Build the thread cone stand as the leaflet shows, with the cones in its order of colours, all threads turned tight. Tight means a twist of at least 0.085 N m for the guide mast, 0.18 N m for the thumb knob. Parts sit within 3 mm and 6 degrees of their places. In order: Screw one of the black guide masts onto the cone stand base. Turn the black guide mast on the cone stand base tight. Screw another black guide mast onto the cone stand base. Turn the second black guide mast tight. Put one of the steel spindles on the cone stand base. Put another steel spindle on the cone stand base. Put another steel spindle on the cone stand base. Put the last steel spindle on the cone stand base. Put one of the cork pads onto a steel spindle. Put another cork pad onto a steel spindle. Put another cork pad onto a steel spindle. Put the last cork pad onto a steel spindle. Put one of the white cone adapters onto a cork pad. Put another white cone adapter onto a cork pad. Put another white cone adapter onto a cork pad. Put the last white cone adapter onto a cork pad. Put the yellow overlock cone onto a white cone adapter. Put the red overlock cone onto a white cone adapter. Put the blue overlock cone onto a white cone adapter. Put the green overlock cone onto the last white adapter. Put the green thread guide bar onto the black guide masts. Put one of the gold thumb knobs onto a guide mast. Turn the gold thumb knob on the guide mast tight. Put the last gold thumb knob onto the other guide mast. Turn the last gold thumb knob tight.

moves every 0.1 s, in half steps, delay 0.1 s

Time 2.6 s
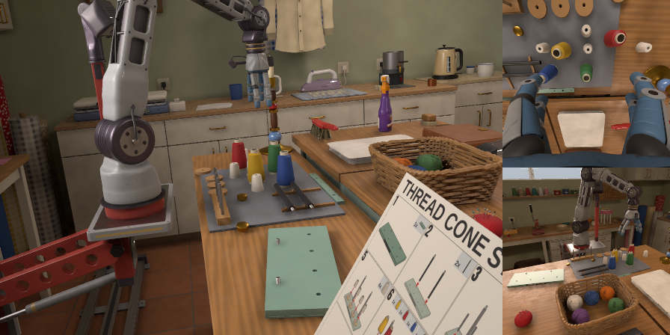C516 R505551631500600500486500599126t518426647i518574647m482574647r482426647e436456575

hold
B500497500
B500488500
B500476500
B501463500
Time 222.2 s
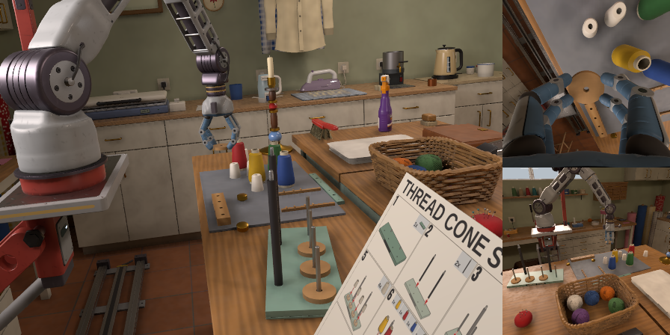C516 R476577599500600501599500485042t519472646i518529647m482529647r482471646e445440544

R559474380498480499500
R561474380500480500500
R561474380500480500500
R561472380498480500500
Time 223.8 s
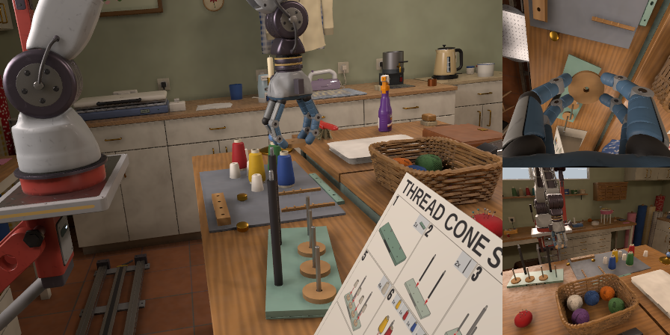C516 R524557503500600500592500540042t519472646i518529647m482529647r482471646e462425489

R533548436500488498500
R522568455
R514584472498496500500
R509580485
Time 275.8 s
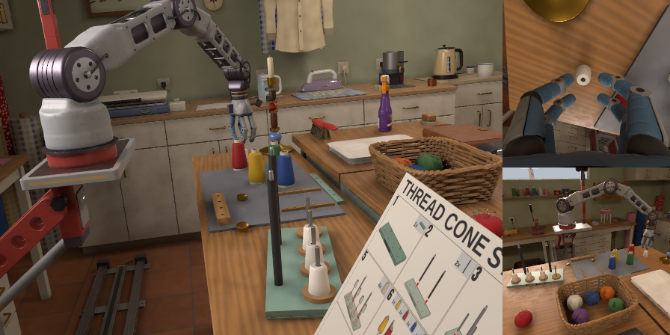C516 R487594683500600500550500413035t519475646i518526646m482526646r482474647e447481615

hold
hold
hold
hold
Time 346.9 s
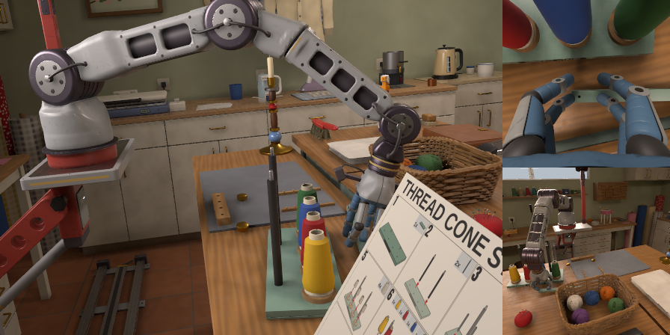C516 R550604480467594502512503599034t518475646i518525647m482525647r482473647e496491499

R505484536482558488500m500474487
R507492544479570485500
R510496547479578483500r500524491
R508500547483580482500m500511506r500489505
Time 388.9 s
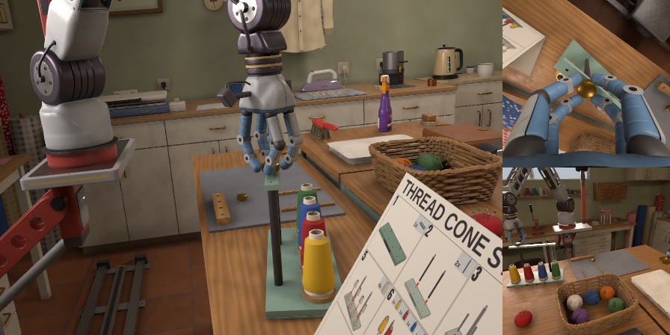C516 R507553446500600500437500578013t518487646i518516646m482514646r482486646e448429489

R500500500500510500500t500504498i500493498m500493497r500506498
R500500500500514500500t500513493i500480492m500481490r500518491
R500500500500534500500t500514493i500479491m500480489r500518490
R500500500500558500500i500484493m500483492r500514493
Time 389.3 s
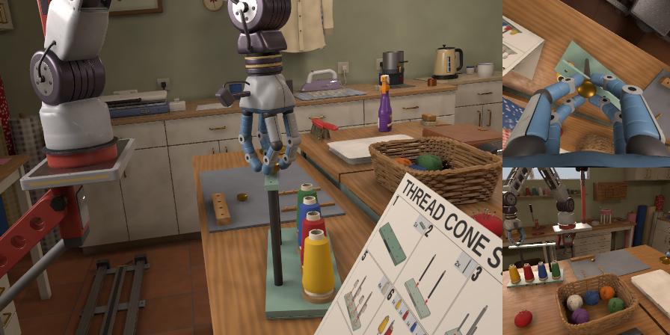C516 R507553446500600500445500583003t518491645i518510644m482507644r482494643e449430488

R500498500500588500500m500486494r500512495
R502498499500610500500m500485494
R502498499500622500500m500486494
R502498499500626500500
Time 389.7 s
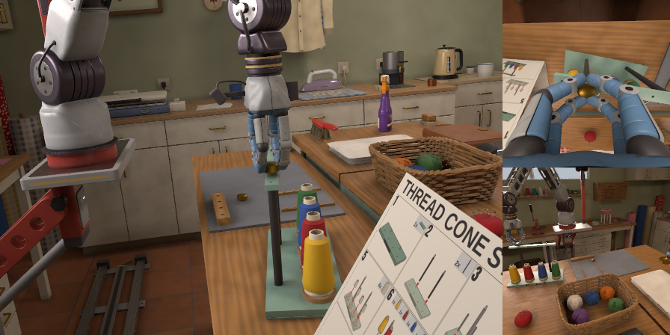C516 R507553446500600500505500600000t519493644i518508644m482507644r482494644e449430488

R502498499499626498500
R502500499499626498500t499509497i500488495r500511495
R502498499500624500500t499508497i500489496m500488494
R502500499502624499500i500490496m500488495r500510496
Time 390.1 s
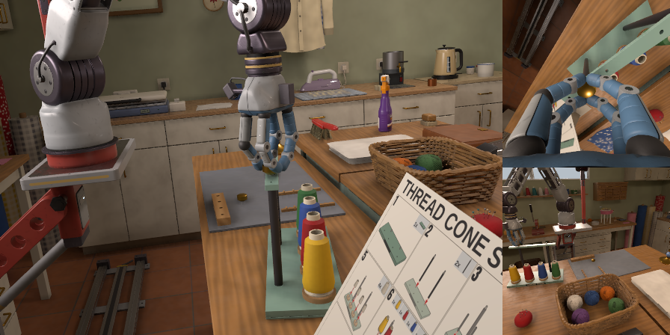C516 R507553446500600500580500560000t519493645i518508644m482506644r482494644e449430489

R502500499502626499500t499507497i500491496m500490495r500509496
R500500500499626498500t499505498i500494498m500492497r500507498
R502500499500626500500t499504499i500496499m500494498r500505499
R500500500500626500500t499503499i500497499m500496499r500503499
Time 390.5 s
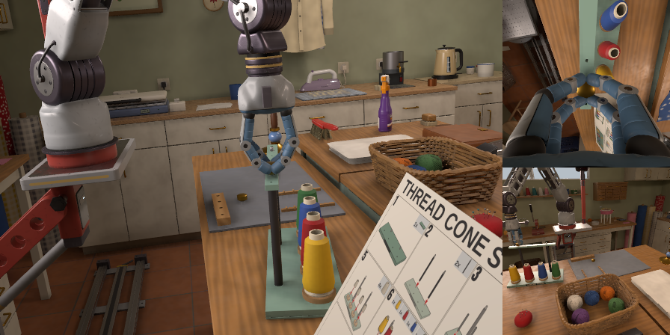C516 R507553446500600500598500479000t519492645i518508645m482507645r482493645e449430489

R502502499500626500500t499502499i500498499m500497499r500502499
R500500500499624498500t499501500i500499500m500499500r500501500
R502502499499624498500i500501500r500500501
R502502499499626498500t499500500m500501500r500500501
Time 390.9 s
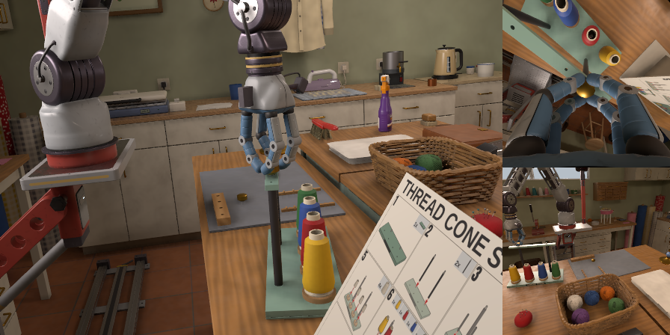C516 R507553445500600500537500407002t519491646i518509645m482507646r482492645e448429488

R502502499500626500500i500502500r500499500
R502502499500626500500i500502501
R502502499499626498500
R502502499499626498500m500501500r500498501
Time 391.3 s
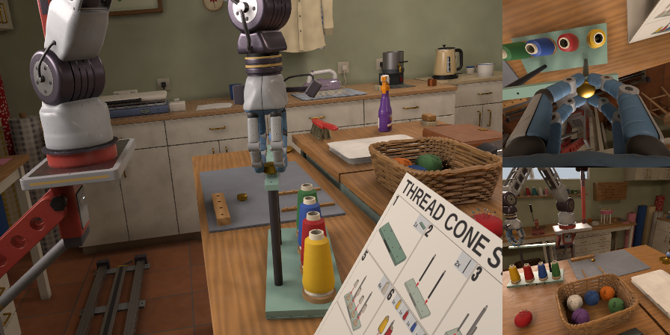C516 R507553446499600500463500407003t519491646i518510645m482508646r482493645e449430489

R502502499499626498500
R502502499500626500500
R502502499500624500500m500499500r500499501
R501502498500622500500
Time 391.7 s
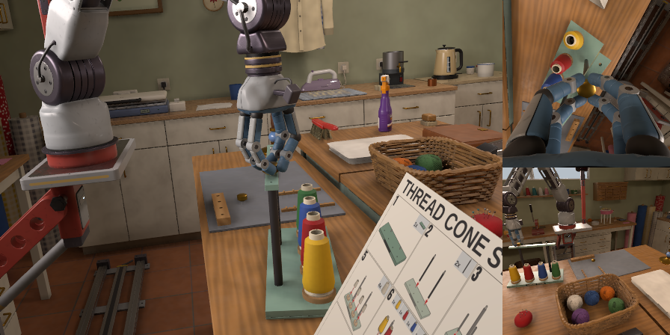C516 R507553446500600500402500479003t519491646i518510646m482509646r482493645e449430489

R501502498499604498500
R501502498500580500500r500498501
R500502500500544500500m500499500r500497501
R500502500500518500500t500499500
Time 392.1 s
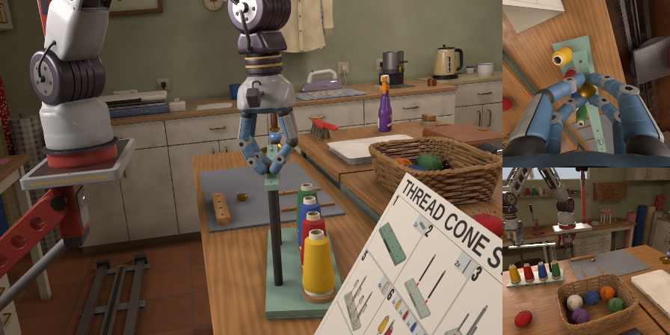C516 R507553446500600500406500535003t519491646i518511646m482510646r482494645e449430488

hold
Ri500501500
hold
R501502498500498500500m500501500r500497501
R501502498500494500500t499496500i500503500m500504500r500494501
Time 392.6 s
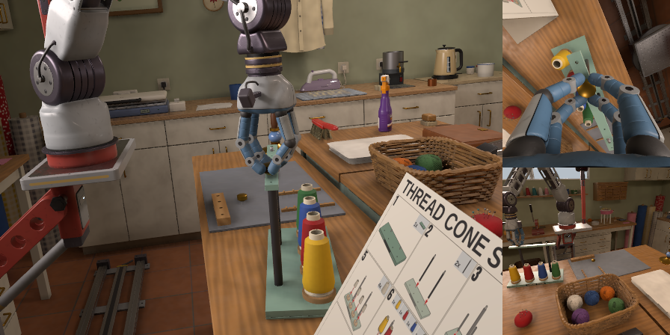C516 R507553446500600500407500536004t519491646i518511646m482509646r482493645e449430488

R500502500500490500500t499493501i500506501m500507501r500491502
R500500500500488500500t500492501i500506501m500507501r500491501
R500500500500488500500i500505501m500507501
R500500500500490500500t500498500m500505500
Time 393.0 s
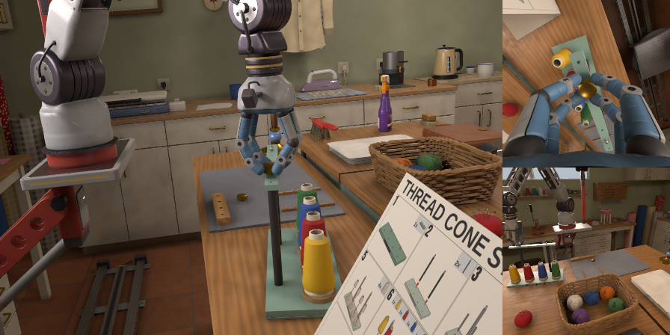C516 R507553445500600500405500530017t518484647i518516646m482515647r482485647e449430488

R500500500500478500500i500501500m500502500
R500500500500456500500
R500500500500428500500m500499500
R500500500500400500500
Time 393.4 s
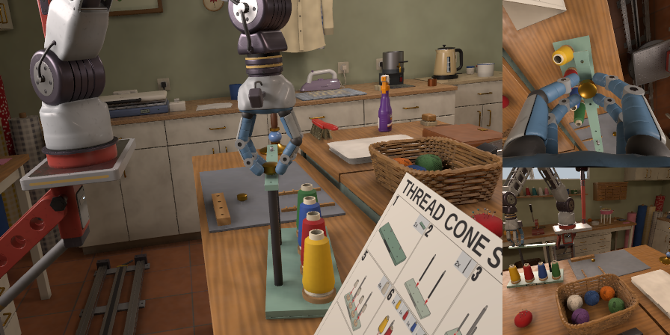C516 R507553445500600500400500508019t518483647i518518647m482518647r482483646e449430488

R500500500500382500500
R500500500500376500500
R500500500498376501500
R500500500498374501500
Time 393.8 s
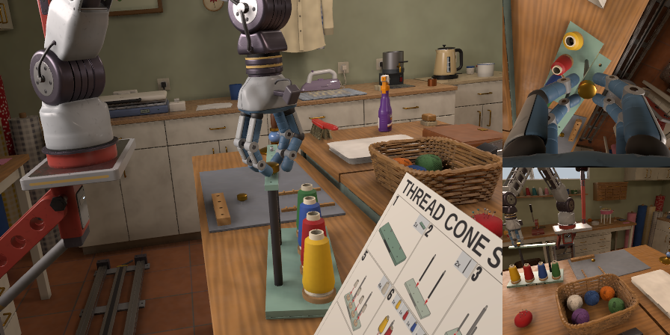C516 R507553446500600500425500434019t518483647i518518647m482517646r482483646e449430488

R500500500500374500500
R500500500501374502500
R500500500500376500500
R500500500500376500500
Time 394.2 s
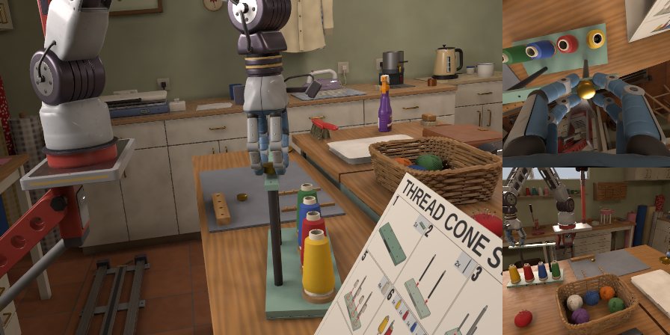C516 R507553445500600500502500400019t518483647i518518647m482517646r482483646e449430489

R499500498500374500500
R500500500500374500500
R500500500500374500500
R500500500500376500500
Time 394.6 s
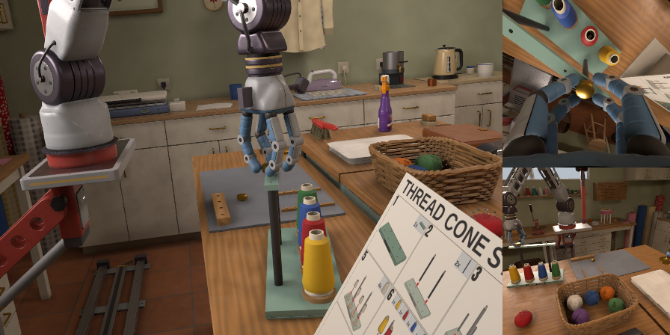C516 R507553446500600500577500437019t518483647i518518647m482517646r482483646e448430488

R500500500499376502500
R500500500499374502500
R500500500500374500500
R500500500500374500500
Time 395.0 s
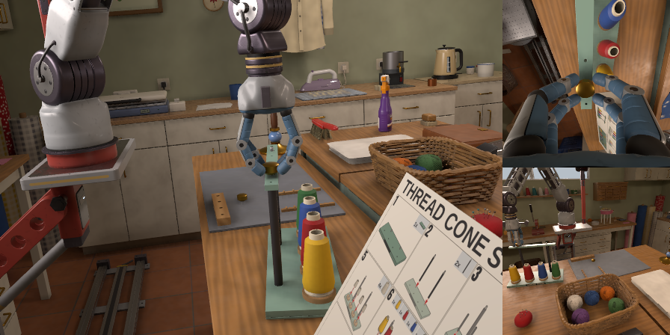C516 R507553445500600500598500518019t518483647i518518647m482517646r482483646e449430488

R500500500500376500500
R500500500500376500500
R500500500500374500500
R500500500498374501500
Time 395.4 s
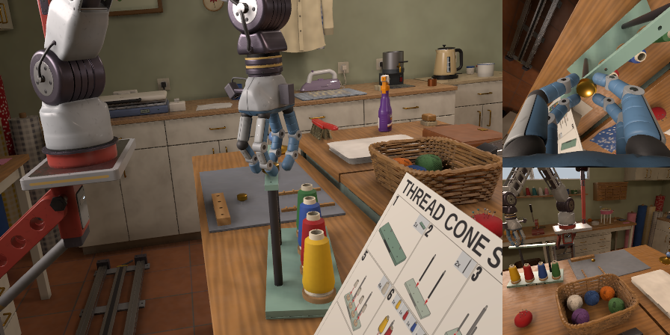C516 R507553445500600500550499586019t518483647i518518647m482517646r482483646e449430488

R500500500498374501500
R500500500501376502500
R500500500501386502500
R500500500500408500500
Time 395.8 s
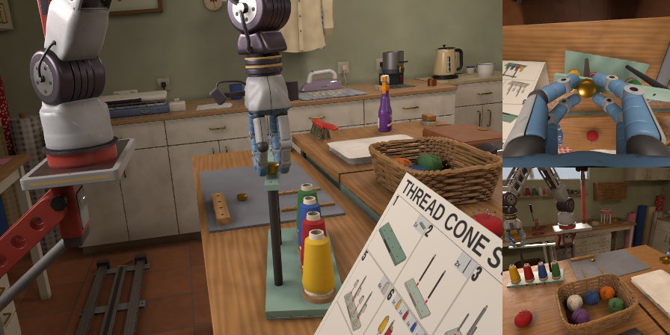C516 R507553445500600500467500594019t518483647i518518647m482517646r482483646e449430488

R500500500500438500500
R500500500500470500500
hold
hold
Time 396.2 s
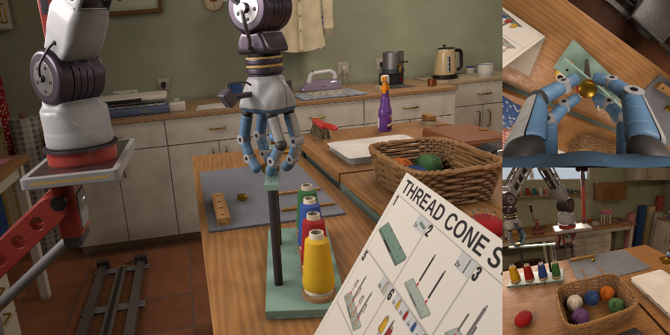C516 R507553445500600500434500576019t518483647i518518647m482517646r482483646e449430488

hold
R500500500500504500500t500502500i500498500m500499500r500501500
R500500500500508500500t500505500i500495500m500495500r500505500
R500500500500510500500t500505500
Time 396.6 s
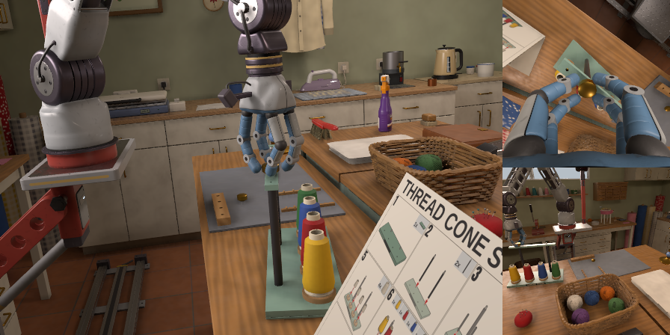C516 R507553445500600500436500577015t518485647i518516647m482516646r482484647e449430488

R500500500500512500500t500505500i500495500m500495500r500505500
R500500500500512500500t500503499i500495499m500496499r500504499
R500500500500514500500t500508497i500487495m500488495r500511495
R500500500500532500500i500489495m500489495
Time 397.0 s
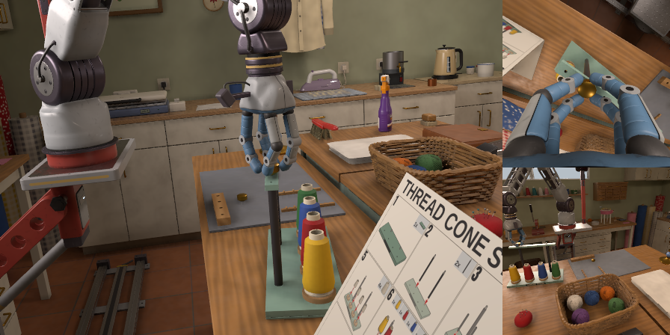C516 R507553445500600500443500582006t518489646i518511646m482511646r482490645e449430488

R500500500500556500500t500507497i500489495m500490496r500508496
R502500499500588500500t500506498i500490496m500491497r500507498
R502500499500610500500t500505498i500492497m500493497r500506498
R502498499499622498500i500492497
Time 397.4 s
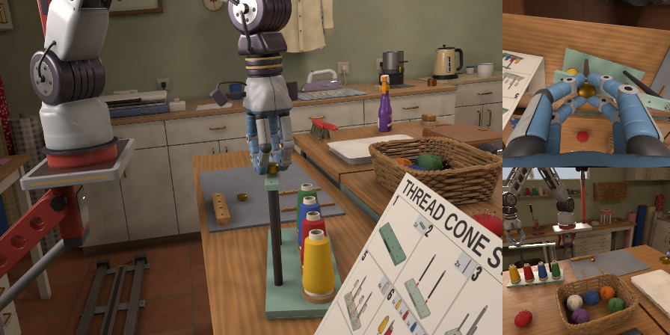C516 R507553446500600500505500600001t519492645i518509645m482508645r482493644e449430488

R502498499499626498500
R502500499500626500500m500494498
R502500499500626500500i500493497r500505498
R502500499500626500500t499503499i500494498m500496499r500504499
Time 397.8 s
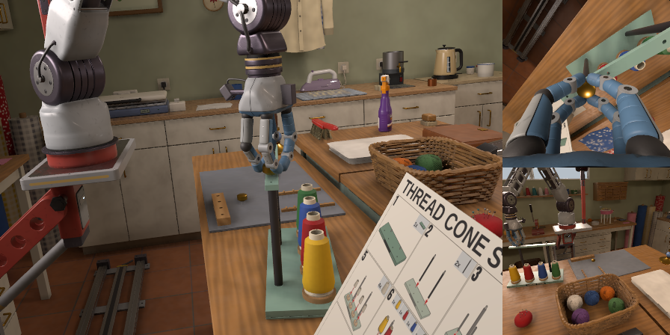C516 R507553446500600500573500569001t519492645i518509645m482508645r482493645e449430488

R502498499499626498500i500495498r500503499
R502500499499624498500t499502499i500496499m500497499r500503499
R502500499499624498500i500497499m500498499r500502499
R502500499502626499500t500501500i500498500m500499500r500501500
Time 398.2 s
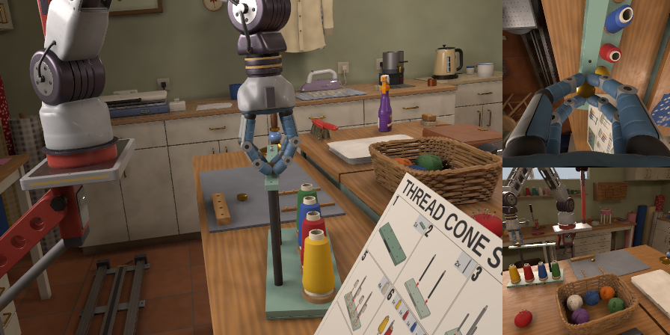C516 R507553446500600500599500489001t519491646i518508646m482508645r482491645e449430489

R500500500502626499500i500499500
R500500500500626500500
R500500500500626500500t499501499m500499500r500501500
R502500499499626498500i500499499m500501500
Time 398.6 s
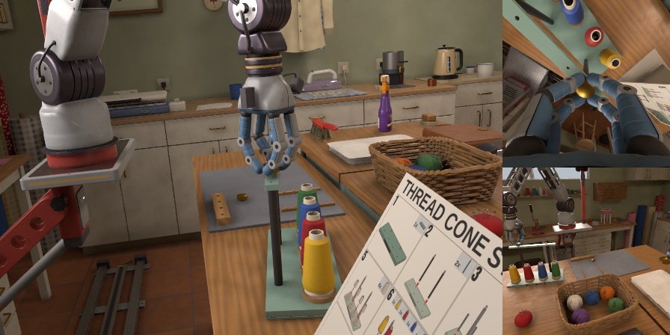C516 R507553446500600500556500417002t519491646i518509646m482508646r482491646e449430488

R502500499499626498500t499500500
R502500499500624500500i500501500
R502500499500624500500t500501500i500499500m500499500
R502500499499626498500
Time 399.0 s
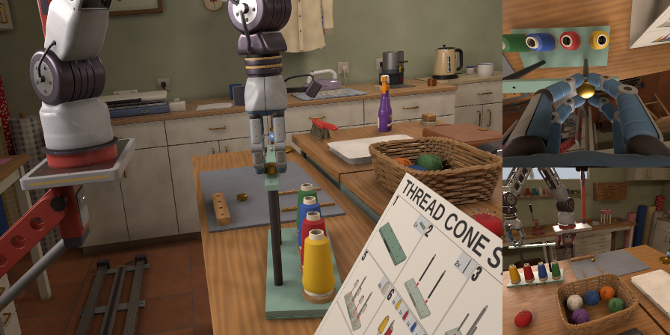C516 R507553446499600500473500404003t518490646i518509646m482509646r482491646e449430488

R502500499499626498500m500499500
R502502499499626498500i500499500
R502502499500626500500r500500501
R502500499500626500500m500499500r500499501
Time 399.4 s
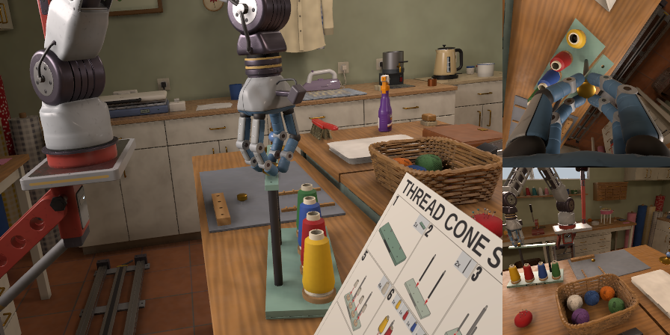C516 R507553446500600500409500459003t519491646i518510647m482509646r482492646e449430488

R501502498500622500500i500499499m500501500
R501502498499604498500m500499500
R502502499500578500500
R500500500500544500500t500499500i500499500m500499500
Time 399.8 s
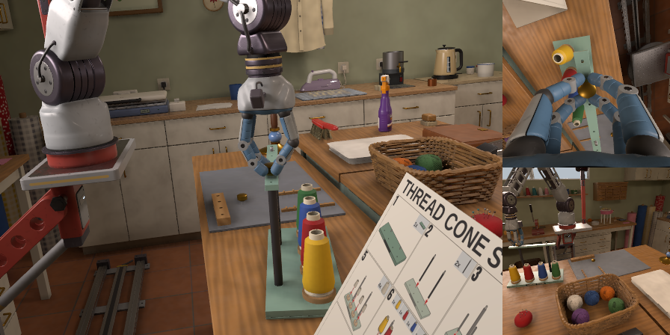C516 R507553446500600500404500529003t519491646i518510646m482510646r482492646e449430488

R500502500500518500500
hold
hold
hold
R502500499500496500500i500500499m500501500r500498500
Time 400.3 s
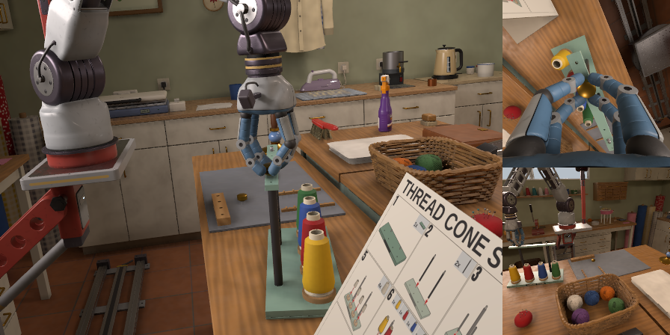C516 R507553446500600500407500536004t519490646i518510647m482510646r482492646e449430488

R502500499500492500500t500496501i500503500m500503500r500495501
R502502499500488500500t500493501i500506500m500506500r500492501
R500502500500488500500t500493500i500506500m500507500r500492501
R498500501500490500500i500505500m500507501
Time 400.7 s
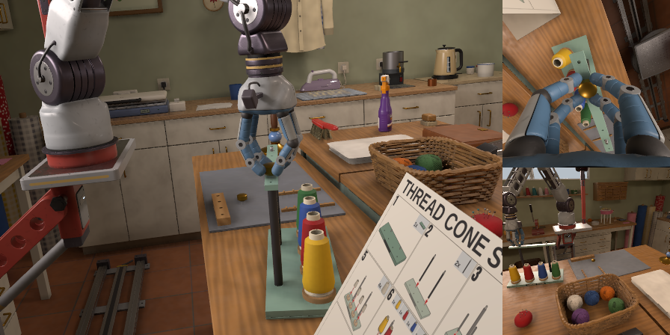C516 R507554446500600500404500529016t519483647i518516647m482515646r482484647e449430488

R498500501500486500500i500505500m500506501
R500500500500468500500i500502500m500502500
R500500500500442500500i500501500
R500500500498412501500i500499500m500499500
